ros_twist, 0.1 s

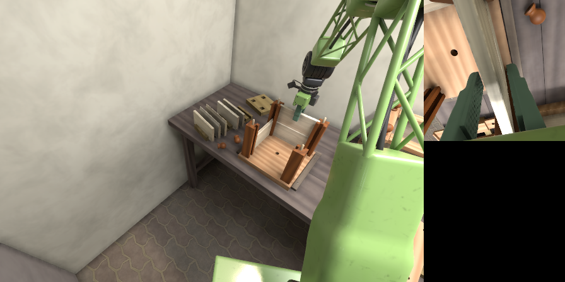R 751 -50 179, 0 0 -100, 84 -55 0, 31. Base. Camera 20 208 723, 69 12 -71, 17 -99 0

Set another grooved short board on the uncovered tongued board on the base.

twist: {linear: {x: 0.001, y: 0.005, z: 0.116}, angular: {x: 0.00, y: 0.00, z: 0.00}}
gripper: {position: 0.031}
cmd_vel: {linear: {x: 0.000, y: 0.000}, angular: {z: 0.00}}
